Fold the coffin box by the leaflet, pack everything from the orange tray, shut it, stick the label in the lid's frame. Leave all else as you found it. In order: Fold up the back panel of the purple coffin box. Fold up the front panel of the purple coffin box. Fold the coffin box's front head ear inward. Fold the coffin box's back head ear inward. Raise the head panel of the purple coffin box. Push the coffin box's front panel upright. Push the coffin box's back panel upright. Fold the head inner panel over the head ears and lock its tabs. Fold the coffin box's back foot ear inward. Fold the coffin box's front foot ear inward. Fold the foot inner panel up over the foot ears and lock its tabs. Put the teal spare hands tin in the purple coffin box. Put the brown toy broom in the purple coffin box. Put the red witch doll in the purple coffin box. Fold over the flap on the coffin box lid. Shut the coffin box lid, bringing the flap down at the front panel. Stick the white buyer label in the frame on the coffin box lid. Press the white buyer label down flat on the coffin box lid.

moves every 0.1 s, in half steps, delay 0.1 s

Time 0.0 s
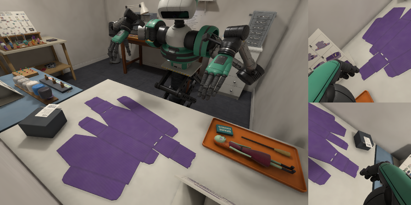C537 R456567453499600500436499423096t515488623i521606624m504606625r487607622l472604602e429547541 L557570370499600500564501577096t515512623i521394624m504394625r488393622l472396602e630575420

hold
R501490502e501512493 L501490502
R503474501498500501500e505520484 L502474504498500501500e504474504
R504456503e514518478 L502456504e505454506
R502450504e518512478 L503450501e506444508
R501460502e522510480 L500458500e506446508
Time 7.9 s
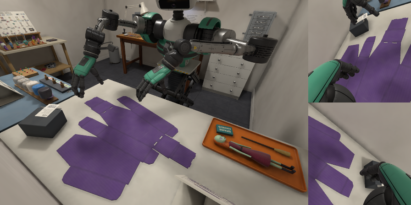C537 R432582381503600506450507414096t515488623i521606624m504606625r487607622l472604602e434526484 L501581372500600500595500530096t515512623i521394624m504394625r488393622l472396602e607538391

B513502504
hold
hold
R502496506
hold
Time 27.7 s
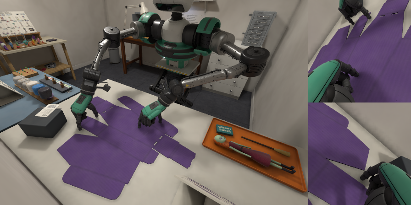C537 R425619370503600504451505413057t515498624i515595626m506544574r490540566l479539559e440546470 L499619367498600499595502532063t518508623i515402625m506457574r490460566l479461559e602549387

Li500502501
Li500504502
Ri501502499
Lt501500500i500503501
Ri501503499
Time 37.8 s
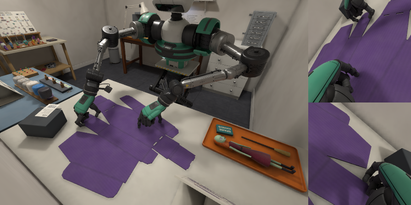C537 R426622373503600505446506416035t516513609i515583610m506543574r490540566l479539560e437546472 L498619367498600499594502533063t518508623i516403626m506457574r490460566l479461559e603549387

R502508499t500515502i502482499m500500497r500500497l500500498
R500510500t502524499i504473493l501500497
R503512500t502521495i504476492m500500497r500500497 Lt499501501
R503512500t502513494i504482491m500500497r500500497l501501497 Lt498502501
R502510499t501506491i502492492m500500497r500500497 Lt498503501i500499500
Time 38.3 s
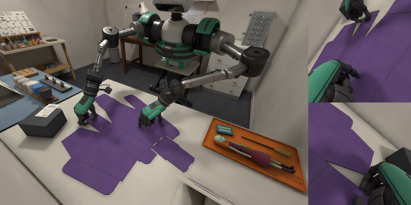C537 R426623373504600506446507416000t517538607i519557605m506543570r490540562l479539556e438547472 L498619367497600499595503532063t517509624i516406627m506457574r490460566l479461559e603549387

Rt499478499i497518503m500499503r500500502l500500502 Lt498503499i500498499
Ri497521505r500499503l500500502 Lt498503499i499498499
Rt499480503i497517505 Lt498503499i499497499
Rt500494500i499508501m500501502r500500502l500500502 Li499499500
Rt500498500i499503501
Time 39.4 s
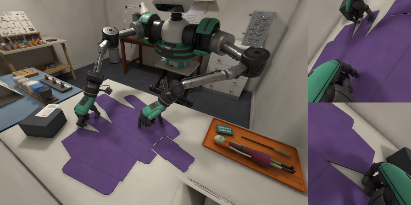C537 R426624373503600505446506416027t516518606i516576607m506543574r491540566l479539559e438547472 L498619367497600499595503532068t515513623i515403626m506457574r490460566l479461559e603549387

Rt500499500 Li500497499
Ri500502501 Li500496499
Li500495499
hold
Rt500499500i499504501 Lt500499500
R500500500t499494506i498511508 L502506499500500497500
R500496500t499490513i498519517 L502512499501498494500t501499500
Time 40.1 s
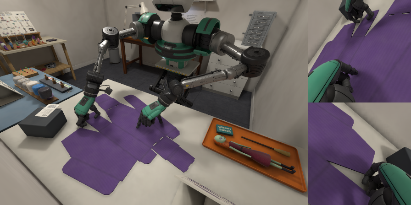C537 R426623373503600505446506416030t516516608i516577608m506543574r491540566l479539559e438547472 L499619367498600499595502532071t515512623i515396624m506457574r490460566l479461559e603549387

R500496500t499486516i499522517 L500512497
R498504501t499487512i501518513 L500512497502498496500
R496518501t501492506i502517505 Li500499500
R494522499t502496501i502516499 Lt501500500i500499500
R497518500t500498500i501517497 L498510497502500499500t501499500
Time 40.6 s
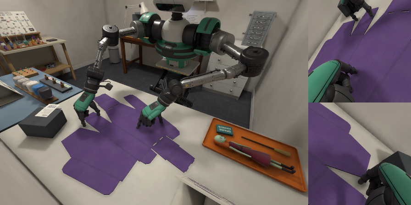C537 R426619373502600503446504416049t516499625i516583628m506543574r491540566l479539559e437545473 L499619367500600500594500533071t515511623i515394623m506457574r490460566l479461559e602549387

R500514503i501520497 Lt501497500
R502508506504502499500i500516497
R503500510502506499500i500511497 Lt501497501
R504492515498506501500 Lt501496501
R505486516497506502500i499502499 Lt500496501i501501500
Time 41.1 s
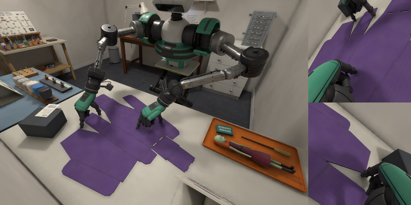C537 R427618375502600502444503417060t515498624i516603625m506543574r491540566l479539559e435543475 L499619366500600500594500533071t516511623i515394624m506457574r490460566l479461559e602549387

R506484515497506502500i499495500
R508486514498506501500i499494500
R504490509498504501500i499496500
Lt499496501
hold
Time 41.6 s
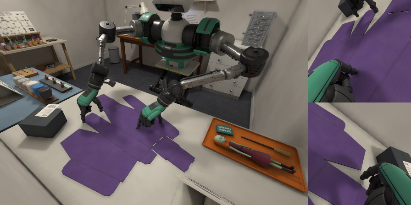C537 R428616378500600500441501419057t515498624i515596626m506543574r491540566l479539559e432540478 L498619366500600500594500533070t516511623i515395624m506457574r490460566l479461559e602549387

hold
hold
Li501499500
hold
Lt499497501
hold
hold
Lt498498500
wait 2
Lt498497500i500501500
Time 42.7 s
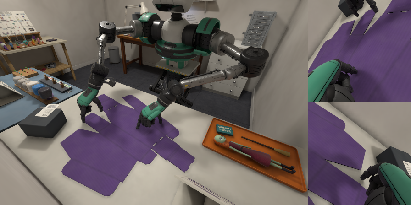C537 R428616378501600501441501419057t515498624i515596626m506543574r491540566l479539559e432540478 L499619366500600500594500534070t516510623i515393623m506457574r490460566l479461559e602549387

hold
Lt498497501
hold
L502510499i501502501
hold
hold
Lt499498500i501502501
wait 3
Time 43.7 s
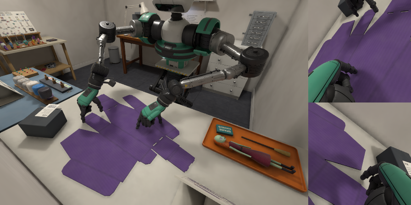C537 R428616378501600501441501419057t515498624i515596626m506543574r491540566l479539559e432540478 L499619366500600500594500534070t515510623i515394623m506457574r490460566l479461559e602549387

Lt498497500i501503501
hold
Lt498497501
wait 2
Li501503501
hold
R496508495 Lt499498500
R494520489500498500500
R494528489 Li501504501
R496526495500498500500 Li501505501
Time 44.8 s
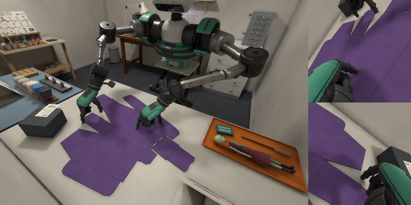C537 R427618377501600501442501419057t515498624i515596626m506543574r491540566l479539559e434543477 L499619366500600500594500534070t515510623i515394623m506457574r490460566l479461559e602549387

R499518498 Lt498498500i500506502
Li500508502
Ri501500500 Lt498498500i500509503
Lt499497501i501510503
Li501511503
Li501512503
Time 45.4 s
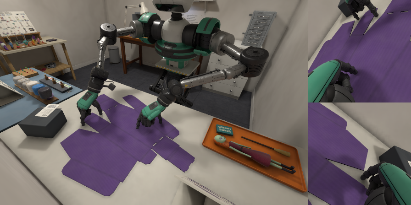C537 R427620376500600499442500419057t515497624i514596625m506543574r491540566l479539559e434543477 L498619366499600500594501533068t515510623i515397624m506457574r490460566l479461559e602549387

Li501513503
Ri502500500 Lt500498500
hold
Rt500502500i502498500
R500512500t500506500i501493499
R500514500t500510495i500487490e504498495
R500516500t500514489i501484486
R498518501t501516486i501486485
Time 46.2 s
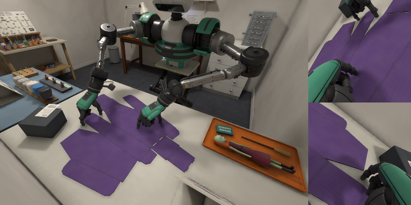C537 R427620376501600500442501419044t515504620i515583617m506543574r491540566l479539559e434543476 L498619366499600500594501533066t515509623i515398625m506457574r490460566l479461559e602549387

R499516498t501513486i500497492 Lt501499500
R499508498t500505494i500497496
R499506498t499508498i500496501m500500499r500500499l500500499
R499506498t500515499i502486499m500500497r500500497l500500498
R499508498t501523496i503481496l501500497 Li502510502
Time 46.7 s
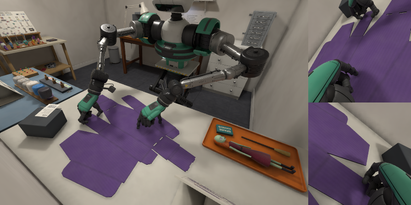C537 R427623376501600500442501419030t516514609i516576608m506543574r491540565l479539559e434544476 L498619366499600500594501533066t516509623i515399625m506457574r490460566l479461559e602549387

R499512498t501519496i502487497m500500497r500500497
Rt501497497i499508500m500500499r499500500l501500500 Li502509502
R497506500t499487498i497518502m500500502r499500502l500500502
R497506500t499485499i497520503
Rt499493500i498516502m500500503r500500502l500500502
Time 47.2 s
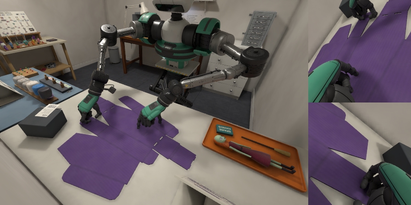C537 R427624376501600500442500418022t517520606i517571606m506543572r490540564l479539558e434545476 L498619366499600500594501534065t516508623i515400625m506457574r490460566l479461559e602549387

Rt500499500i498512502r500500502 Lt499500500
R499502498500500500500 L499502498500500500500
Rt500501500i499507503
Ri499504503 Lt499500500
Ri499502503 Lt499503500
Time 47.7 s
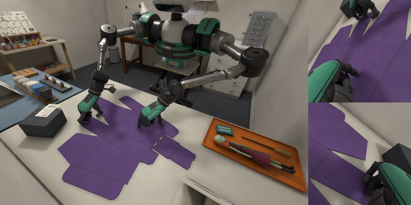C537 R427623376500600499442499418031t516517607i516582607m506543574r490540566l479539559e434544476 L498619366498600499594502534063t516508623i516404626m506457574r490460566l479461559e602549387

Ri500501502 Lt499504500
Ri500500502 Lt500503500
Ri500499502 Li500504501
Ri500498502
Ri500497501 Li500503501
Ri500497501
Ri500496500 Li499502500
Ri500496500 Li499501500
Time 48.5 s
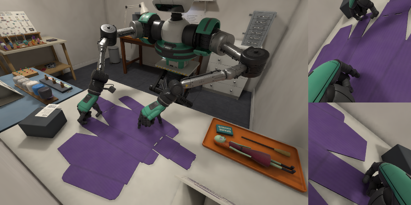C537 R427623375500600499442499418029t516517607i516580609m506543574r490540566l479539559e434544476 L498618366498600499594502533066t515512623i516405627m506457574r490460566l479461559e602549387

Ri500495500 Li499500500
Ri500496500 Li499499500
L502504499
Ri500497500 Li500498499
Li500498499
Li500497499
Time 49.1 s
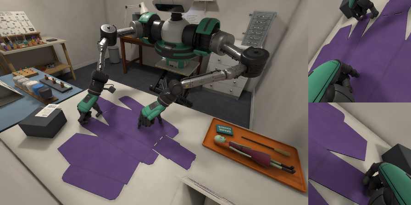C537 R427623376500600499442499418027t516518607i516575608m506543574r490540566l479539559e434544476 L498619366498600499594502533066t515512623i515404626m506457574r490460566l479461559e602549387

Ri500499500 Li500497499
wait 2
Ri500500501 Lt500501500
hold
Ri500501501 Li499500500
Li500501500
hold
Li500502501
Li500503501
Ri499501501
Ri499502501 Li500503501
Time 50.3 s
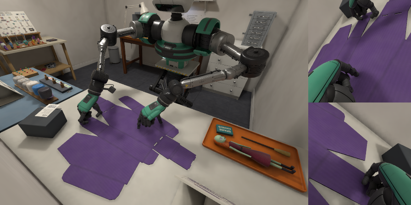C537 R427623376500600499442499418027t516518607i516575607m506543574r490540566l479539559e434544476 L498619366498600499594502533068t515513623i515402626m506457574r490460566l479461559e602549387

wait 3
Li500502500
Li500501500
Li500500499
hold
Ri499503502
Li500502501
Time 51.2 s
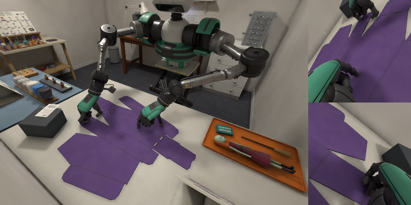C537 R427623376500600499442499418027t516518607i516576607m506543574r490540566l479539559e434544476 L498619366498600499594502534068t515513623i515402625m506457574r490460566l479461559e602549387

Li500504502
hold
hold
Li501502500
Rt500498500i499505501 Li501501500
R500502500t499493507i498512509 L503510500502500496500i501500499
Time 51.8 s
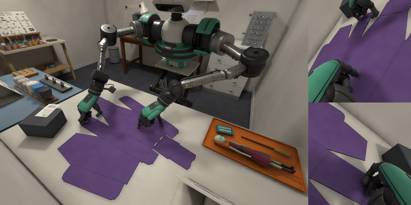C537 R427623376500600499442499418028t516517607i516576608m506543574r490540566l479539559e434544476 L498619366498600499594502534068t515513623i516403626m506457574r490460566l479461559e602549387

R500500500t499489514i498521517 L505516504i500499500
R500498500t499486516i499520517 L505518504504502495500
R498508501t499487510i501521511 Li501502501
R496520501t502491504i502518503
R494520499t499496501i502512500 L498514497502500496500i502506501
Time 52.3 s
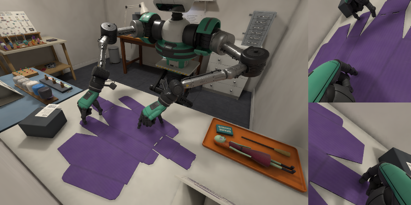C537 R427619375500600499442499419055t516500624i516597626m506543574r490540566l479539559e434543476 L499619366499600500594501533070t515513623i515399625m506457574r490460566l479461559e602549387

R498516501t498496501i500501500 Li502505501
R500510500503498500500t500496500 Lt500499500
R496506495503496500500t499495500i499499499
R494502489503494500500t499504500i499497500r500500499 Lt500498501i502506502
R494496485503494498500t499517501i500487502m500500497r500500497l500500498
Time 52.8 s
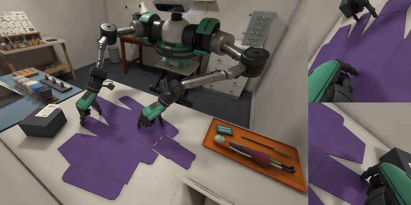C537 R427619374501600501444501417054t516500625i515594626m506543574r490540566l479539559e435543475 L499619366498600500594502533070t515513623i515400625m506457574r490460566l479461559e603549387

R494494482503494498500t500528500i501477502 Li501507502
R493492480503494498500t499495499i500504499m500500501r500500501l500500501 Lt499498501
R496492481504494499500t500485499i500511497l500500501
Ri500518497 Li501507501
R498496494502498499500i500506498 Lt499498500
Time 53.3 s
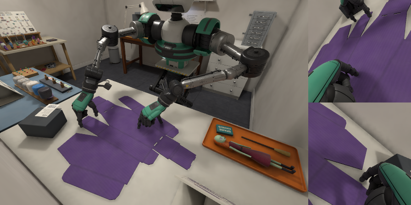C537 R426617371502600504448504415057t515499625i515597625m506543574r490540566l478539559e438544472 L499619366498600500594502533069t515512623i515401625m506457574r490460566l479461559e603549387

Ri500501500l501500500
Ri500498501
Lt500498501
Ri500499500 Li502508502
Lt501499500
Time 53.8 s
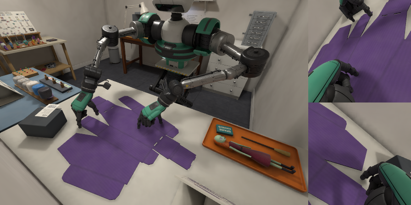C537 R425617371503600504448505415057t515497625i515596626m506543574r490540566l479539559e438544472 L498619366498600500594502533068t515511623i515401625m506457574r490460566l479461559e603549387

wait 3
Lt500499500
Lt500498500
Lt500497501
Lt501496501
Li501508502
hold
Lt500498500
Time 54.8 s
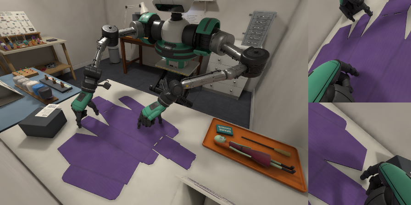C537 R425617371503600504448505415057t515497625i515596625m506543574r490540566l479539559e438544472 L499619366498600500594502533065t516508623i516401625m506457574r490460566l479461559e603549387

Lt500499500
hold
Li501507501
hold
hold
hold
Li501508502
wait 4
R499522498
R500540497
R502536499
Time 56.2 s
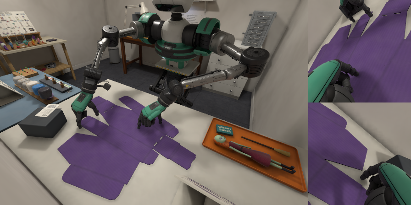C537 R425619370502600503448503415057t515497625i514595625m506543574r490540566l479539559e438546472 L499619366499600500594501533064t515508623i515401625m506457574r490460566l479461559e602549387

R501524502
hold
R498522501 Lt501500500
Ri502501500
Ri502502500
hold
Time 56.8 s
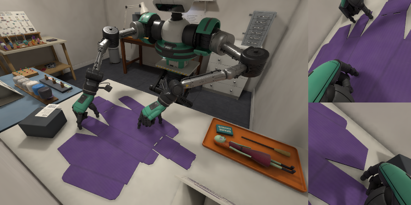C537 R425620370501600501448501415057t515497625i514594625m506543574r490540566l479539559e438546472 L499619366499600500594501533064t515508623i515400625m506457574r490460566l479461559e602549387

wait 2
Rt500503500i502497501
R500524500t500506499i501495499 Lt502500500
R501526502t500509494
R502528503508498497500t500504499i501494497
R501530504t500503495i501493496
R501530504t500507502i502486501m500500499r500500499
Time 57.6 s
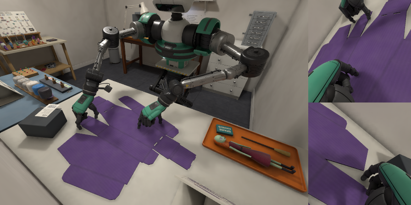C537 R425620370501600501448501414048t516505622i514593621m506543574r490540566l479539559e438547472 L499619366499600500594501533064t516508623i515401625m506457574r490460566l479461559e602549387

Rt500506502i501489502m500500498r500500498l500500499
R504530505t500507501i501487499m500500497r500500497l500500498
Rt500509497i501486498m500500497l500500498
Rt501509497i502486498r500501498l500500498
Rt501509498m500500498r500501498 Lt502501500
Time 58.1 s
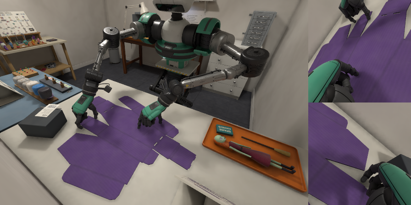C537 R426620370502600502448503414037t515511621i515584620m506543571r490540563l479540557e439547471 L499619366499600500594501533064t516508623i515400625m506457574r490460566l479461559e602549387

Rt501502499i501496500m500500498r500501498l500500498
Rt500503499i501495500 Lt502501500
Rt500504499i501494500m500500498r500501498l500501498 Lt502500500
Rt501505499i501492500m500500498r500501498
Ri501493500m500500497r500500497l501501498
Rt500503499i500495500m500500497r500501497l501501498 Lt502500500
Rt500502499i500497500m500501498
Rt500501499i500499500m500501500r500501500
Rt501500499m500500502r500499502l500499501
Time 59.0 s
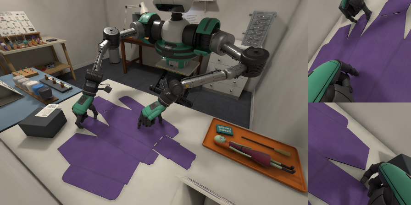C537 R425621370502600502449503414038t515511619i515584618m506544565r490542558l479541552e439548471 L499619366499600500594501533065t518509623i515400625m506457574r490460566l479461559e602549387

Rt501499500i501500501m500500503l500499502
Rm500499503r500499503l500499503
Rt500499499i500500501m500500503r500499503l500499503
Rm500500503
Rr500500502l500499502
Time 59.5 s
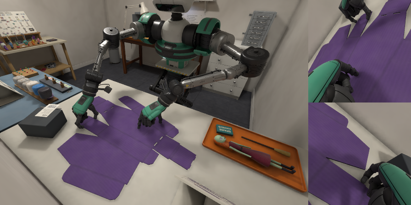C537 R425621370502600502448502414039t515510617i515583617m506544570r490541562l478540556e439548471 L499619366499600500594501533065t518509623i515400625m506457574r490460566l479461559e602549387

Rt500499501i500502503m500500502
R501524504r500500502
Rt501499502l501500501
Rm500500501
hold
Rt500499499i500501499
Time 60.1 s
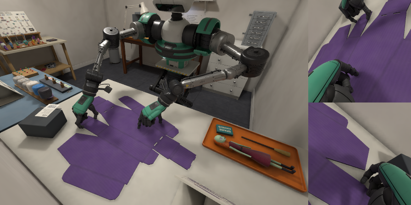C537 R425621370501600501449502414039t515510619i515583619m506544572r490541564l479539558e438547472 L499619366499600500594501533065t518509623i515400625m506457574r490460566l479461559e602549387

Rt500499498
Rt500498500i500502501
hold
Ri500502503
Rl500500501
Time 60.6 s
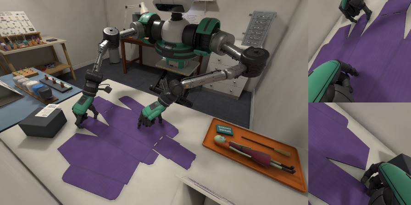C537 R425621370502600502449502414039t515510618i515583618m506544572r490541564l479539558e439548471 L499619366499600500594501533065t518509623i515400625m506457574r490460566l479461559e602549387

Rm500500501
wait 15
Rt500499499i500501499
R501528504t501507498i501494498m500500499l500500499
R501530504t501518496i502483496m500500497r500500498l500501498
Rt502527494i503474494r500500497l501500497
R500528503m500500497l501501497
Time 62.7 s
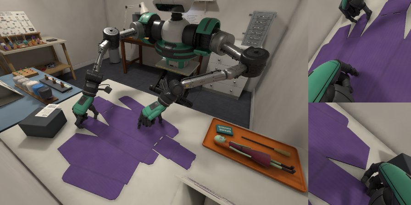C537 R425621370502600502449503414037t515511616i515582615m506544571r490541563l479540557e439548471 L499619366499600500594501533065t518509623i515400625m506457574r490460566l479461559e602549387

R500530503t503528493i504475493m500500497r500500497
Ri504474493m500500497r500500497l500500498
Rt503530493m500500497l500500498
Rt503531492i504473492m500500497r499500497l500500498
Rt502530493i503474493m500500497l500501498
hold
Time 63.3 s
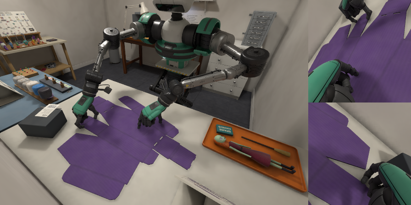C537 R425622370502600502448503414038t514509616i515581615m506544565r490541558l478541552e439548471 L499619366499600500594501533065t518509623i515400625m506457574r490460566l479461559e602549387

Rt502528493i503476493m500501498r500501498l500501498
R501528504i504476494m500501498
Rt503527494i504477494r500501499l500501499
Rr500502499
hold
Rt502526495i503478495
Rt502525495
Ri503479495
hold
hold
Rt502524496i502480496
Rt502523496
Ri502481496
Rt502523496
hold
hold
Rt501522497i502482497
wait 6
Rt502521497
hold
hold
R501516504498500504500e494492505
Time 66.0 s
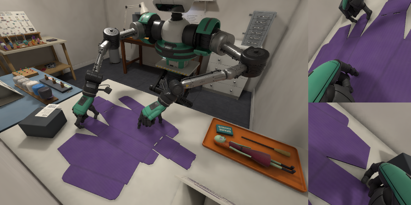C537 R425622370502600502448503414039t515509615i515582614m506545563r490543556l478542551e439548471 L499619366499600500594501533065t518509623i515400625m506457574r490460566l479461559e602549387

R502506506492500506500e485482514
R503500508481500512500
R502498509473500517500i503479495
R503496510467500519500t502521496i503478494
R504498509467500519500t501522496i502476493
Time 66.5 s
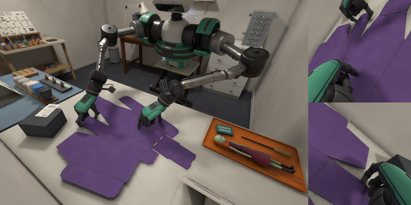C537 R426620371492599489449486415038t516511615i516583616m506545563r490543556l478542551e433544477 L499619366498600500594502533065t519509623i516402626m506457574r490460566l479461559e603549387

R504498509466500521500i502476493
R506498511466500521500e481528532
R506498511464500522500e484534529
R506498511464500522500 Li501506501
R506500511464500522500t501522495i503474492
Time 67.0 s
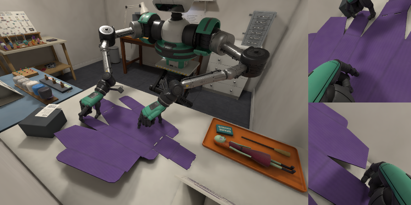C537 R426617372474587458455451425038t515512615i515584616m506545563r490543556l478542551e429550485 L499619366498600500594502533065t519509623i516402626m506457574r490460566l479461559e603549387

R506500511466500521500i503475492
R506500511466500521500i504474492
R506502511464500522500i503475492e504540509
R507504512464500522500e510538503 Li500507502
R506508511466500521500t502523495i503474492
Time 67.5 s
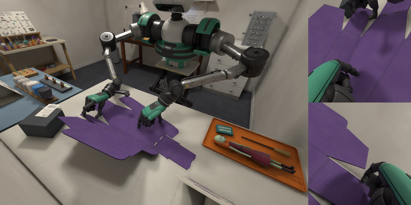C537 R428614374461566436466425443037t515512615i515584616m506545563r490543556l478542551e429559488 L499619366499600500594501533065t519508623i516401625m506457574r490460566l479461559e602549387

R502512506476500515500
R500516503t503527492
Rt503529491i504473491 Li501507501
Rt503530490i504473490 Li501506501
Ri504472490 Li501505501
